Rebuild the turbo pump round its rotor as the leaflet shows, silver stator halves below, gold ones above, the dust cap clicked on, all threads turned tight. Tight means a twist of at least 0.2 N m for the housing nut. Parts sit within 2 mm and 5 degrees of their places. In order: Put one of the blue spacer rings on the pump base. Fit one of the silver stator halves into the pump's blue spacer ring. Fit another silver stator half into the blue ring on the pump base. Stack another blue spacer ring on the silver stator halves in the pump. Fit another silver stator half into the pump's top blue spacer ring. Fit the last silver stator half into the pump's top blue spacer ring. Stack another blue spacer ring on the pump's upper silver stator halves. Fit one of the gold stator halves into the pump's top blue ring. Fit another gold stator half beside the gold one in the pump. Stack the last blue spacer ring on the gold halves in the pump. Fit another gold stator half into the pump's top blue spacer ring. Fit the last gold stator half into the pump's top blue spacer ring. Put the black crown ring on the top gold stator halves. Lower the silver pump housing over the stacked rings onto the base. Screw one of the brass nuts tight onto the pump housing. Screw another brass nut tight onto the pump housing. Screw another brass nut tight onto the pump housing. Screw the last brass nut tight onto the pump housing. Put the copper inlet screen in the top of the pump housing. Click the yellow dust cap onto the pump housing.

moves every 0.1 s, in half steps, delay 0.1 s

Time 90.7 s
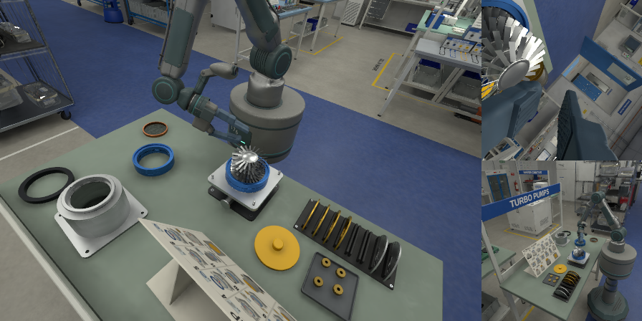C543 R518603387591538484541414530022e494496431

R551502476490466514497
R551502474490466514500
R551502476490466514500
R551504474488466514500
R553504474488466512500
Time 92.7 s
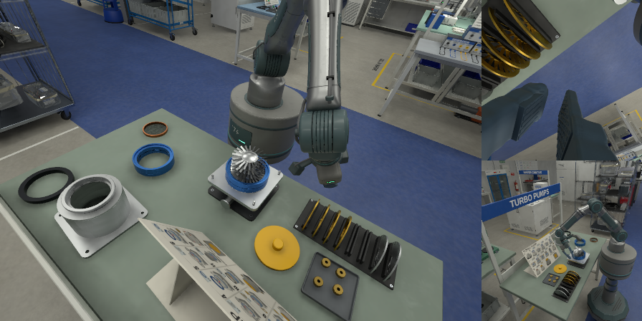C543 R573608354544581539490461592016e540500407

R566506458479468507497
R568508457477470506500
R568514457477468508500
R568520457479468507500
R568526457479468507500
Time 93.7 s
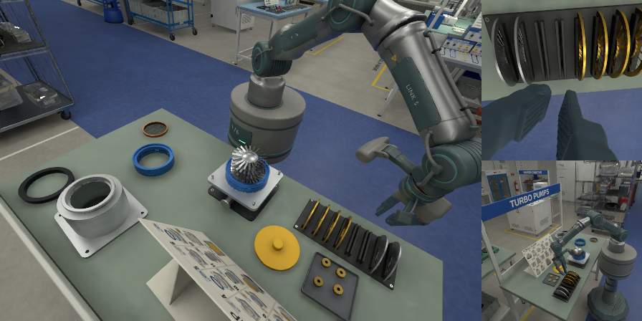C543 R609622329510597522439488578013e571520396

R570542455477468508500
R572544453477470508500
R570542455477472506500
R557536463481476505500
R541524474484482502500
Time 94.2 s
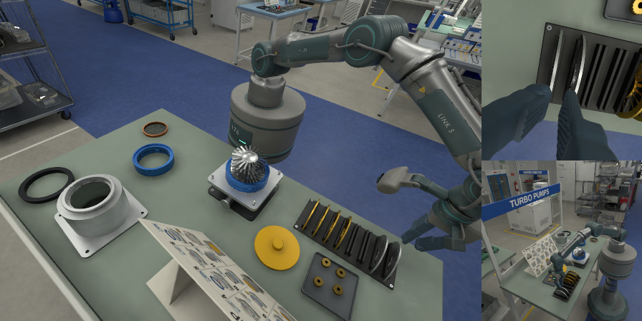C543 R627633318500600506421497561013e584535393

R520512487490492501500
R506502497
hold
hold
hold
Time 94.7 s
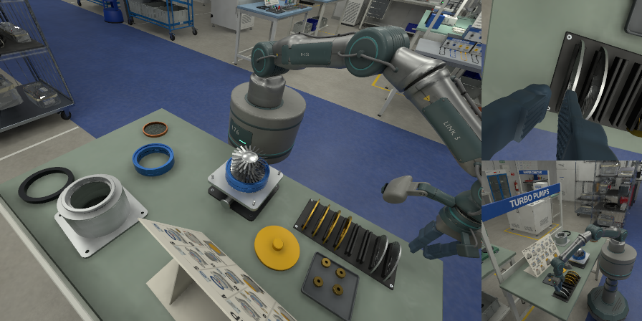C543 R629635315499600501419498558013e586538393

hold
R499496506
hold
hold
hold
R482506515
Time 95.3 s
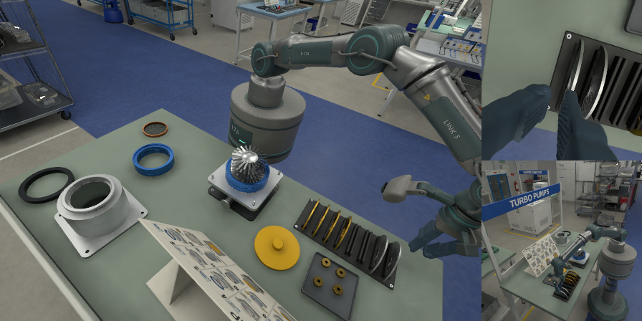C543 R629635316499600501419499558013e586537393

R462518528
R445528539
R443536539
R460542528500498500500
R482546515
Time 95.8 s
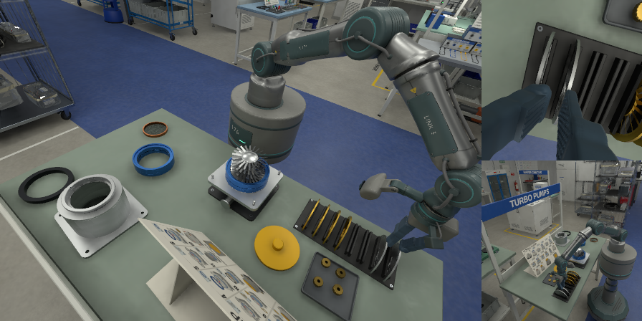C543 R619642323500600501419499558013e582529395

R499542504
R502532502
R502514500
R502502500
hold
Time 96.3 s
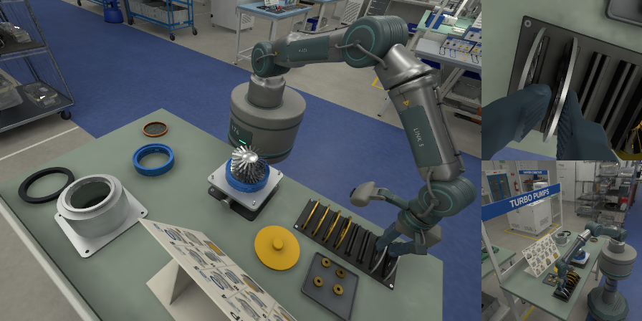C543 R618651323499600501418499558013e582533393

hold
R501496504500500500487
hold
hold
hold
hold
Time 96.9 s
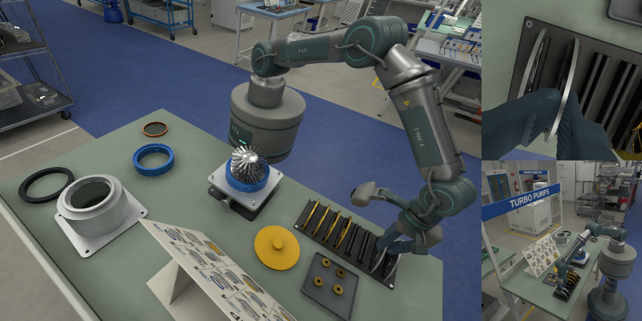C543 R618651323499600502418499558003e582533393

hold
R498476502
R498452502
R499424504
R493412509500500502500
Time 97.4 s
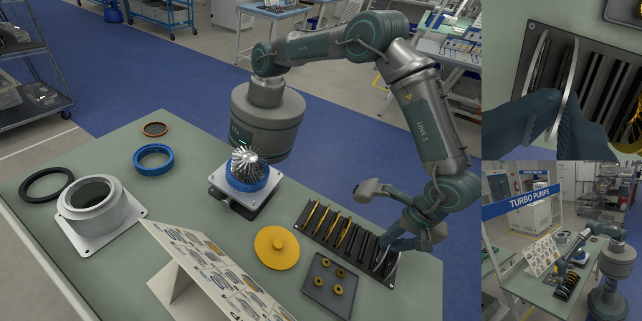C543 R618643323500600501418499558003e581528395

R470418519506498511500
R442438533513498520500
R421464542518498528500
R414480547521498533500
R411488552521498535500
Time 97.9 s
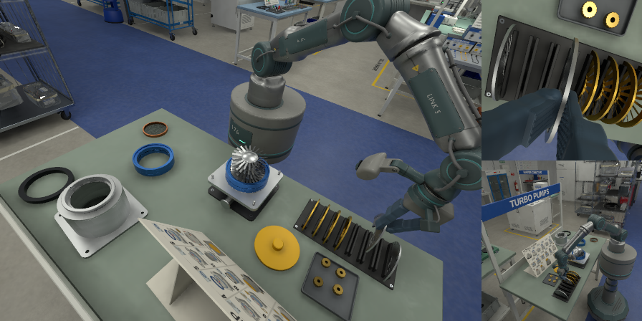C543 R604629331483598512419479555003e578521399

R409488552521498533500
R407488552521500533500
R407486552523500533500
R411488552523502535500
R412488549523502533500
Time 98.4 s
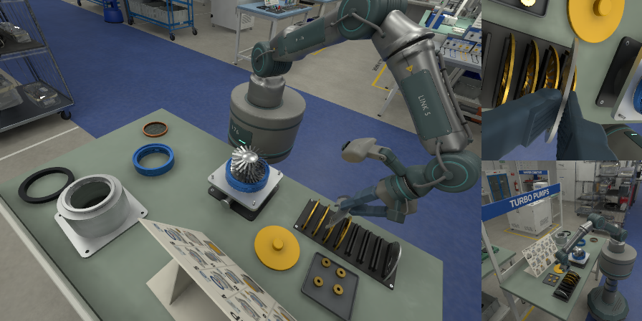C543 R581626343457585529429448548003e575520398

R414488549523502533500
R418488547523502533500
R422488546523502533500
R424488544523502533500
R428486543523500533500
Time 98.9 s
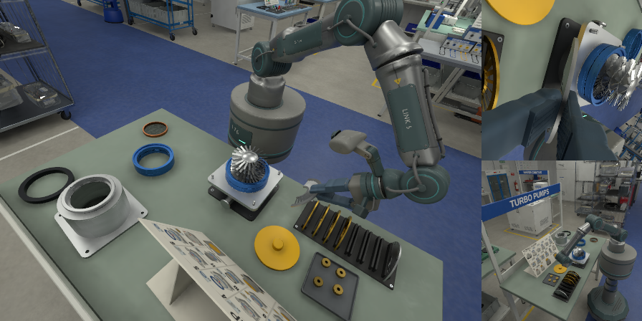C543 R563624353439566544446425538003e573522395

R433488540523500533500
R439492537521500529500
R444502535518502526500
R457514527513500516500
R473526520505500509500
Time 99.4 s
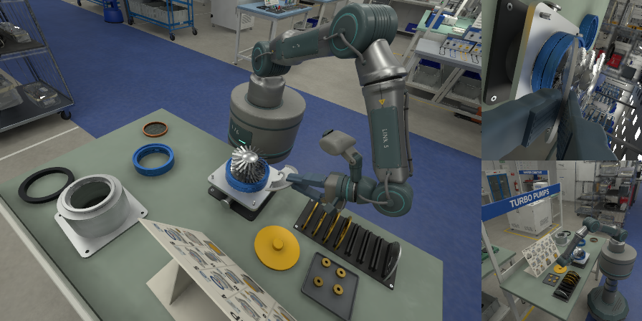C543 R546623363426539554467408522003e571530390

R488520512
R495508507
hold
hold
R489506510502500502500
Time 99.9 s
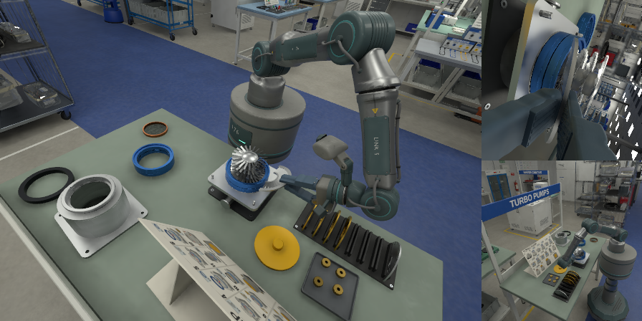C543 R544626364425538554469408522003e571531389

R480512517505500505500
R475514520507500509500
R480510517508500511500
R484506515508500511500
R486504514508500511500
